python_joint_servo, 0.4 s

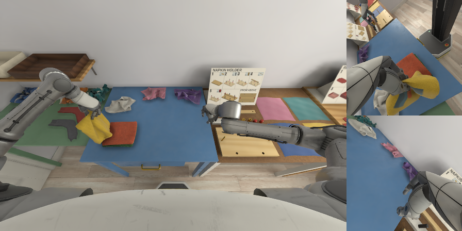R joints 35 61 -69 124 20 -58 64, 544 -204 921, 0 -1 -100, 94 35 -1, 24, tips 14 23 134, 16 78 135, 7 47 80, -11 43 71. L joints 18 64 -12 116 82 -97 -52, 496 448 1013, 0 39 -92, -1 92 39, 0, tips 17 -41 135, 27 -55 136, 6 -55 136, -11 -52 131. Torso joints 841. Base. Head 0 54. Camera 128 1 1530, 58 0 -81, 0 -100 0
right.servo_j([0.616, 1.059, -1.197, 2.168, 0.351, -1.008, 1.115])
right.gripper.move(0.024)
right.move_thumb(0.014, 0.023, 0.134)
right.move_index(0.016, 0.078, 0.135)
right.move_middle(0.007, 0.047, 0.080)
right.move_ring(-0.011, 0.043, 0.071)
left.servo_j([0.311, 1.124, -0.211, 2.016, 1.433, -1.689, -0.915])
left.gripper.move(0.000)
left.move_thumb(0.017, -0.041, 0.135)
left.move_index(0.027, -0.055, 0.136)
left.move_middle(0.006, -0.055, 0.136)
left.move_ring(-0.011, -0.052, 0.131)
torso.move(0.841)
base.move(0.000, 0.000, 0.000)
head.move(0.001, 0.943)

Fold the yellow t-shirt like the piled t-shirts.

left.servo_j([0.355, 1.085, -0.329, 2.075, 1.302, -1.715, -0.823])
left.move_thumb(0.020, -0.062, 0.128)
left.move_index(0.022, -0.043, 0.131)
left.move_middle(0.006, -0.048, 0.133)
